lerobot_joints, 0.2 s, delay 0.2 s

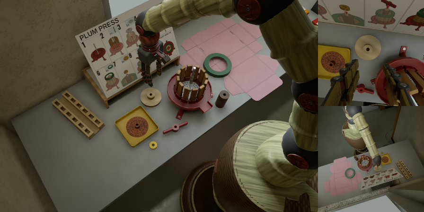R joints 30 24 25 89 0 48 1, 532 -284 965, -8 4 -100, -51 -86 1, 54. Torso joints 266. Base. Camera 399 301 1831, 8 -46 -88, -98 -21 2
{"j1.pos": 29.5, "j2.pos": 23.6, "j3.pos": 24.9, "j4.pos": 88.6, "j5.pos": -0.2, "j6.pos": 47.8, "j7.pos": 1.1, "grip.pos": 41, "t1.pos": 266.3, "forward.pos": 0.0, "left.pos": 0.0, "turn_left.pos": 0.0}

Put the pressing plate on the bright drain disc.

{"j1.pos": 28.9, "j2.pos": 27.6, "j3.pos": 29.2, "j4.pos": 88.3, "j5.pos": 0.2, "j6.pos": 35.4, "j7.pos": 11.8, "grip.pos": 41, "t1.pos": 266.4, "forward.pos": 0.1, "left.pos": -0.3, "turn_left.pos": 0.0}
